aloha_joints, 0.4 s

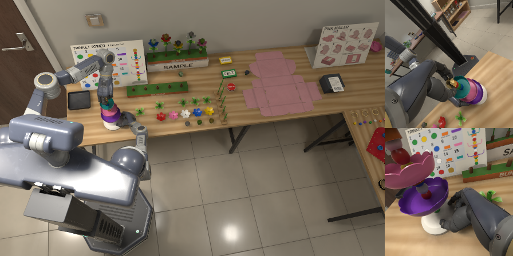R joints -1 16 -17 41 92 -30 -42, 505 29 34, -5 77 -64, 100 7 1, 29, tips 18 17 124, 16 78 125, 6 44 72, -9 41 64, -22 39 58. L joints 1 82 -95 33 112 -111 -141, 505 65 299, 0 1 -100, 100 7 0, 28, tips 16 -26 124, 24 -69 125, 6 -70 125, -10 -43 56, -22 -42 51. Torso joints 724. Base. Camera -198 -405 1685, 41 -1 -91, 17 -98 8
[0.011, 1.435, -1.654, 0.572, 1.953, -1.932, -2.465, 0.29, 0.016, -0.026, 0.124, 0.024, -0.069, 0.125, 0.006, -0.070, 0.125, -0.010, -0.043, 0.056, -0.022, -0.042, 0.051, -0.016, 0.285, -0.303, 0.721, 1.598, -0.517, -0.729, 0.30, 0.018, 0.017, 0.124, 0.016, 0.078, 0.125, 0.006, 0.044, 0.072, -0.009, 0.041, 0.064, -0.022, 0.039, 0.058, 0.724, 0.000, 0.000, 0.000]

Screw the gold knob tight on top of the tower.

[0.354, 1.370, -1.548, 0.954, 2.029, -1.532, -1.679, 0.41, 0.015, -0.019, 0.124, 0.023, -0.074, 0.125, 0.006, -0.074, 0.125, -0.010, -0.041, 0.061, -0.021, -0.039, 0.056, -0.018, 0.285, -0.305, 0.713, 1.595, -0.514, -0.728, 0.32, 0.015, 0.015, 0.124, 0.015, 0.078, 0.125, 0.006, 0.044, 0.072, -0.009, 0.041, 0.064, -0.022, 0.039, 0.058, 0.723, 0.000, 0.000, 0.000]
